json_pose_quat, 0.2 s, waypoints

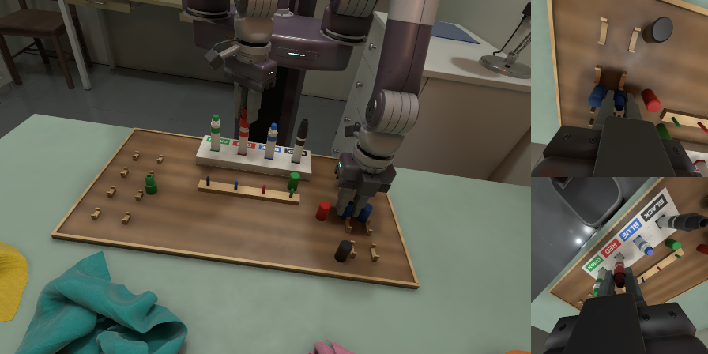R 373 -18 140, 0 0 -100, 49 87 0, 21. L 499 226 35, 0 0 -100, 8 -100 0, 21. Base. Camera 941 51 465, -75 -1 -66, -12 99 12
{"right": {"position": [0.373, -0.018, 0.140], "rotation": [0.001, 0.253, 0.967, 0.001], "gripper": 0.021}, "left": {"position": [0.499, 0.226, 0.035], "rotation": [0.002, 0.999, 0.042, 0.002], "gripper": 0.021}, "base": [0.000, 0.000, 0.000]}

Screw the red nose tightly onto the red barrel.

{"right": {"position": [0.374, -0.018, 0.139], "rotation": [0.001, 0.487, 0.873, 0.000], "gripper": 0.000}, "left": {"rotation": [0.001, 0.999, 0.042, 0.003], "gripper": 0.001}}
